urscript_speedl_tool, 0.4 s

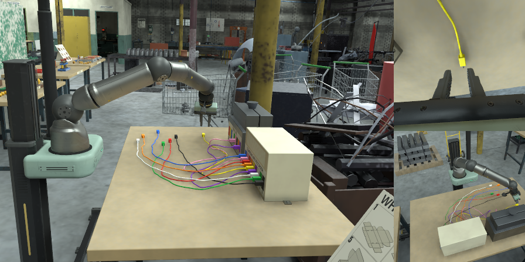R 59 457 1788, 2 92 39, -100 0 6, 28. Base. Camera 533, 1 27 96, 100 -3 0

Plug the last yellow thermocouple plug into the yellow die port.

speedl(in_tool([-0.029, 0.019, 0.033, -0.03, 0.00, -0.06]), a=5)
rq_move(191)
set_base([0.000, 0.000, 0.000])
